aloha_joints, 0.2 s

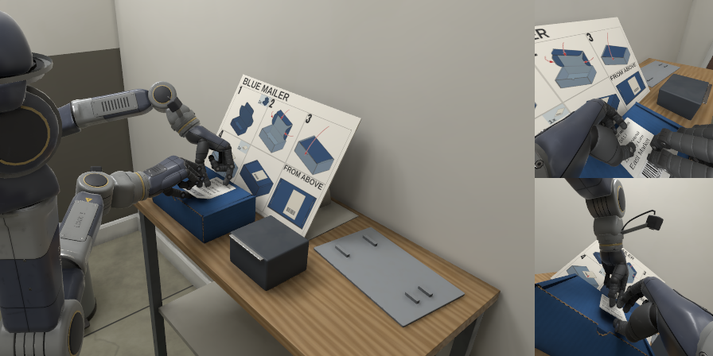R joints -6 0 -48 96 -75 -54 76, 467 37 893, 70 2 -71, 71 3 70, 17, tips 16 29 125, 23 61 125, 6 61 125, -10 40 65, -22 39 59. L joints 35 45 -62 77 69 -63 1, 538 41 885, -24 -44 -87, -86 51 -1, 15, tips 16 -25 124, 16 -67 125, 6 -44 75, -10 -40 66, -21 -39 59. Torso joints 590. Base. Camera -7 -762 1402, 58 67 -46, 76 -64 4
[0.603, 0.783, -1.083, 1.346, 1.205, -1.091, 0.017, 0.16, 0.016, -0.025, 0.124, 0.016, -0.067, 0.125, 0.006, -0.044, 0.075, -0.010, -0.040, 0.066, -0.021, -0.039, 0.059, -0.105, -0.006, -0.839, 1.677, -1.316, -0.941, 1.329, 0.18, 0.016, 0.029, 0.125, 0.023, 0.061, 0.125, 0.006, 0.061, 0.125, -0.010, 0.040, 0.065, -0.022, 0.039, 0.059, 0.590, 0.000, 0.000, 0.000]

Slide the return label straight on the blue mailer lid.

[0.602, 0.779, -1.087, 1.342, 1.201, -1.091, 0.016, 0.16, 0.015, -0.025, 0.124, 0.015, -0.068, 0.125, 0.006, -0.044, 0.074, -0.010, -0.040, 0.066, -0.021, -0.039, 0.059, -0.122, 0.099, -0.838, 1.757, -0.940, -1.105, 1.066, 0.19, 0.015, 0.027, 0.125, 0.023, 0.060, 0.125, 0.006, 0.060, 0.125, -0.010, 0.040, 0.066, -0.021, 0.039, 0.060, 0.590, 0.000, 0.000, 0.000]
